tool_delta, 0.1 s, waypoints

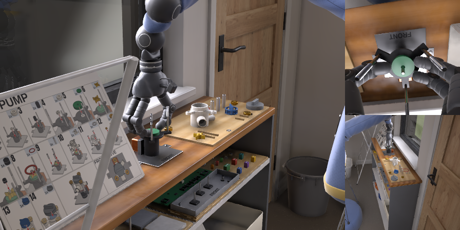R -57 496 1342, 0 100 0, -68 0 -73, 40, tips 0 -32 159, 15 29 160, -15 31 160. Camera 1427, 0 32 95, 100 0 0

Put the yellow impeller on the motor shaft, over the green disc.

R500500500501500498503t500499500i500502500m500502500
